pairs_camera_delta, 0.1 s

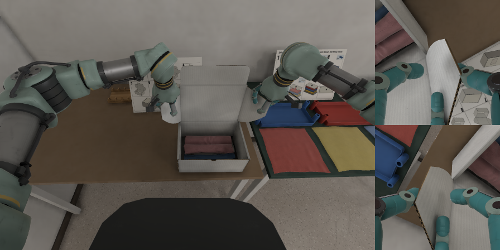R 300 -82 664, -2 42 91, -100 7 -5, 39, tips 0 -29 147, 23 13 146, -18 19 145. L -74 -72 657, 0 42 91, -100 -1 0, 40, tips 0 28 147, 24 -14 147, -25 -14 147. Base. Head 0 50. Camera 725, 0 -64 -77

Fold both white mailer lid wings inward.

R: position x=-2 y=+0 z=-1 rotation rx=-1.3 ry=+0.6 rz=+0.8 thumb thumb_x=+0 thumb_y=+2 thumb_z=+0 index index_x=+0 index_y=+0 index_z=+0 middle middle_x=-6 middle_y=-5 middle_z=+1 | L: position x=+1 y=+0 z=+0 rotation rx=-1.1 ry=-0.4 rz=-0.4 grip=-3 thumb thumb_x=+0 thumb_y=-4 thumb_z=-1 index index_x=+0 index_y=+0 index_z=+0 middle middle_x=-4 middle_y=+7 middle_z=+0
